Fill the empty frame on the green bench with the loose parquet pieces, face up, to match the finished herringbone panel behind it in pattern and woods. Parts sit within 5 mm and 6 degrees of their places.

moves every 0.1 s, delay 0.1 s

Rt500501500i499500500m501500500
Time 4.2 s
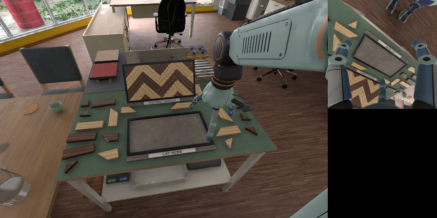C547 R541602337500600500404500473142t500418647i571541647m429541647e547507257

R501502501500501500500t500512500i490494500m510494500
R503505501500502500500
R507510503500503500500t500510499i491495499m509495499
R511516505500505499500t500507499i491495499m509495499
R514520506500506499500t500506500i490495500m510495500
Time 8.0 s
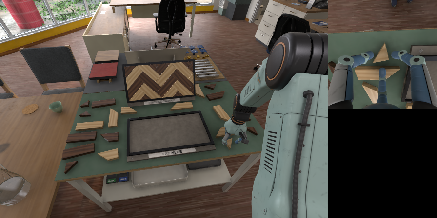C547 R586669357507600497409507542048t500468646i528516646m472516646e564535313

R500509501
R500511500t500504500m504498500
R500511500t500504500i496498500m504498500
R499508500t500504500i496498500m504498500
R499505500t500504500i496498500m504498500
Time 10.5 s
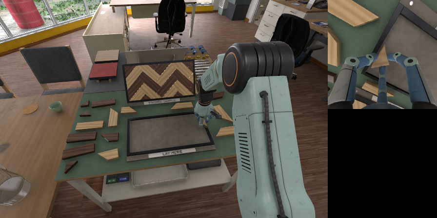C547 R554664384512599500402512486026t500479647i518511647m482510646e546542320

hold
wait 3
R501505499504500501500
R502509498507500501500
R501509498
R500509500
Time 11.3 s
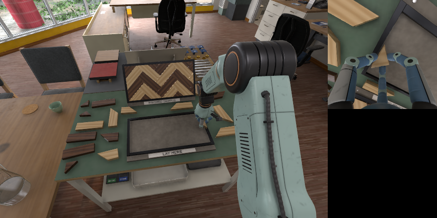C547 R555666383511599505402512487026t500479647i518511647m482510646e546541320

R499510500501500500500
R500510500
R501507500
R501504501i496496497m503497499
R501502500
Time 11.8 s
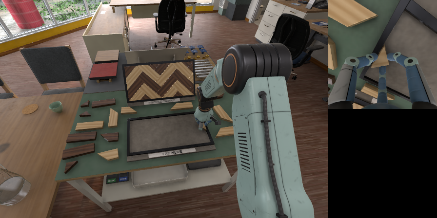C547 R555671383511599508402512488026t500479647i518511647m482510646e546544321

R501502500
hold
hold
hold
Rt500502499i498498499m502499499
R501500500t500501500i500500501m501500500
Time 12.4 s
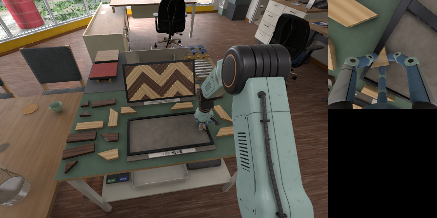C547 R556672383511599508402512487026t500479647i518510646m482510646e546544322

Rt500498500i502501500m498501500
Rt500496500i504502500m496502500
Rt500496500
Rt500497500i502501500
hold
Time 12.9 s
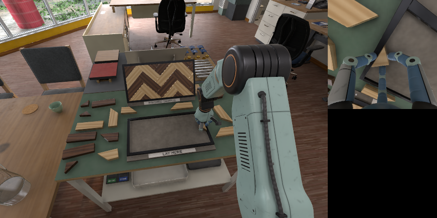C547 R556672383511599508402512487033t500475647i521512646m479512647e547544322

hold
R501500500i501501500
R504500501
R504498501
R500495500
R498491499
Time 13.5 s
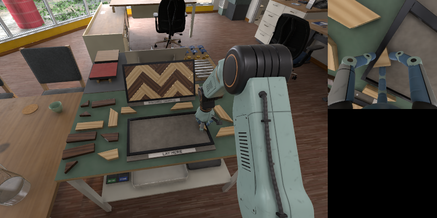C547 R557672384511599508402512487036t500474647i523513646m478513647e547544322

R498487499
R499486500
R499487500
R500492500
R500496500
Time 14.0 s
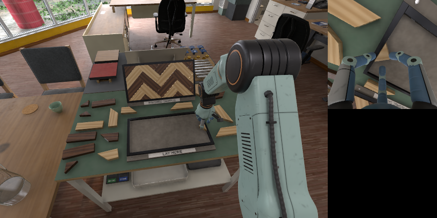C547 R556665383511599508402512487036t500474647i523513646m478513647e547540319

hold
hold
hold
R507498500499508500500t500494500i505503500m494503500
R516495500499517501500
R529492499499529501500
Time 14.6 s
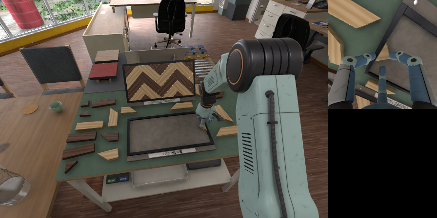C547 R557664383512599506401512492038t500472647i524514646m477513647e547540318

R541491498499541501500
R548494498499547501500
R551498497499549501500
R551500497500549501500
R551501497500548502500
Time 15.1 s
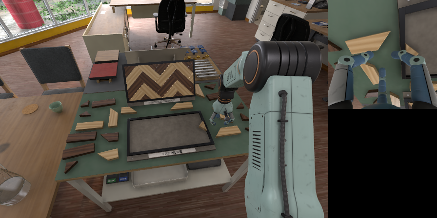C547 R579660382510599496423510563048t500468647i528516646m472516647e558542320

R551501497500548502500
R552501497500549501500
R551501497501549501500
R550502497501548501500
R547510497501546500500
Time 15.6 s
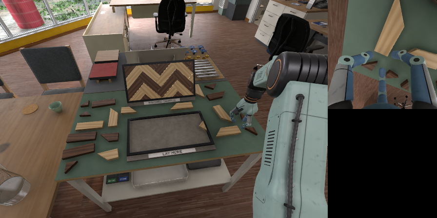C547 R607661380500600492504508600048t500468647i528516646m472516647e576549321

R541519497501541500500
R530518498501531500500
R518512499501519499500
R507506499501508499500
hold
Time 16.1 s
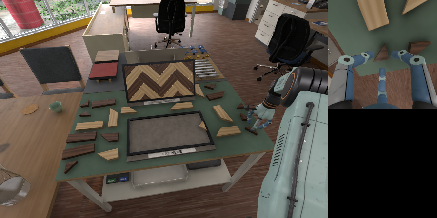C547 R626668378494600495565508576048t500468647i528516646m472516647e588559321

R500500500500500500500
hold
hold
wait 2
R499505500t500506500i496498500m505498500
R499510501
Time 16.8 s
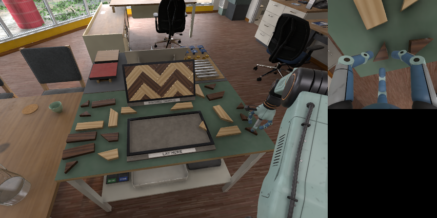C547 R627668378495600495566507575048t500468647i528516646m472516647e589559321

R499513501t500506500i496498500m505498500
R499512501t500506500i496498500m505497500
R500508500t500505500i496498500m504497500
R500505500499500500500t500505500i496498500m504497500
Rt500506500i496498500m505497500
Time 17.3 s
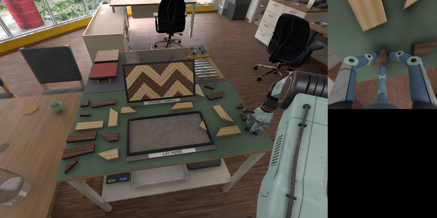C547 R626674378495600495566507575033t500477647i522513646m479512647e589562323

Rt500505500i496498500m505497500
Rt500501500i500499500m501499500
Rt500504498i496497498m505497497
R500499500i495497497
R500493500i495497498m505497497
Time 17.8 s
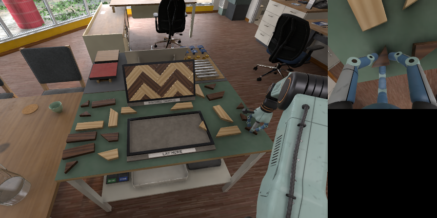C547 R626674379495600494566508575027t500480647i520512647m481511647e590563323

R499484500500499500500
R493476502500493500500t500504498
R484472505500484500500
R470474509500470500500
R457480512499459501500
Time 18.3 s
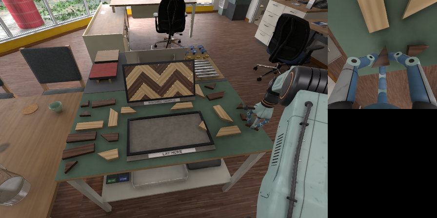C547 R623665380495600494557508582026t500481647i520512646m482511646e586557321

R449489515499453501500
R447496516499452500500
R446500516498451500500
R445500516498450501500
R446500516499451501500
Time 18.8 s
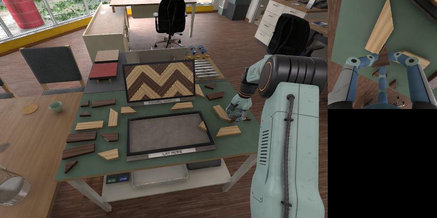C547 R596659387502600491474510596026t500481647i520512646m482511646e570551324

R446499515499452500500
R446500515499451500500
R446501515500451500500
R452507513500455500500
R458512511500459500500
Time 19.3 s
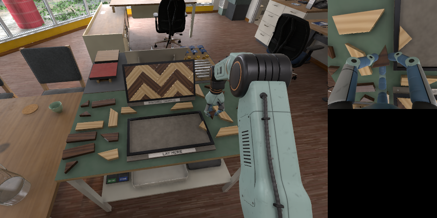C547 R567659396510599495407511535026t500481647i520512646m482511646e553551327

R469512509500469500500
R481508506500481500500
R492504502500491500500
hold
R500500500m504496498
